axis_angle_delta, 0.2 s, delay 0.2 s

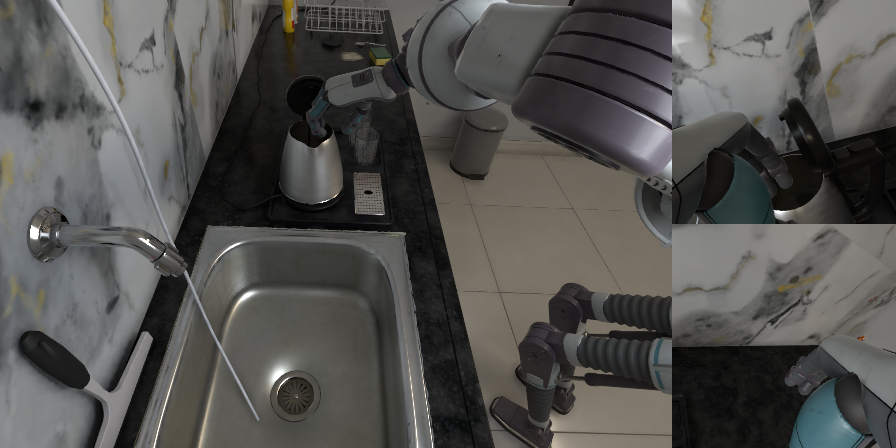R 858 118 1278, 0 0 -100, 100 0 0, 119, tips 21 -14 152, 30 130 154, 6 130 155. L 717 414 1050, 33 -1 -95, -54 -83 -17, 37, tips 21 -29 153, 30 -87 155, 6 -87 154. Camera 201 942 1513, 47 -50 -72, -70 -72 4

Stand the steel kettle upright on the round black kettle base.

right position: 0.0 0.0 0.0
left position: -4.1 -1.0 8.7; rotation: 0.80 -0.59 -0.06 1.4; gripper: 4.3; thumb: 0.0 0.3 0.0; index: 0.0 -0.3 0.0; middle: 0.0 -0.3 -0.1
